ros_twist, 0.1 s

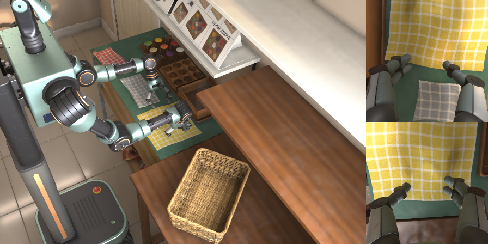R 551 -115 33, 6 30 -95, 100 0 6, 67, tips 0 -43 146, 12 42 147, -12 41 147. L 569 86 37, 7 -38 -92, -100 0 -8, 64, tips 0 41 145, 12 -40 146, -12 -40 147. Base. Camera -61 -1137 1484, 35 55 -76, 86 -51 3

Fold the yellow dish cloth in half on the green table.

right_twist: {linear: {x: -0.013, y: -0.020, z: 0.005}, angular: {x: -0.30, y: -0.03, z: 0.01}}
right_gripper: {position: 0.070}
right_thumb: {thumb_x: 0.000, thumb_y: 0.000, thumb_z: 0.000}
right_index: {index_x: 0.000, index_y: 0.000, index_z: 0.000}
right_middle: {middle_x: 0.000, middle_y: 0.000, middle_z: 0.000}
left_twist: {linear: {x: -0.006, y: -0.022, z: 0.011}, angular: {x: 0.12, y: 0.05, z: 0.01}}
left_gripper: {position: 0.065}
left_thumb: {thumb_x: 0.000, thumb_y: 0.000, thumb_z: 0.000}
left_index: {index_x: 0.000, index_y: 0.000, index_z: 0.000}
left_middle: {middle_x: 0.000, middle_y: 0.000, middle_z: 0.000}
cmd_vel: {linear: {x: 0.000, y: 0.000}, angular: {z: 0.00}}
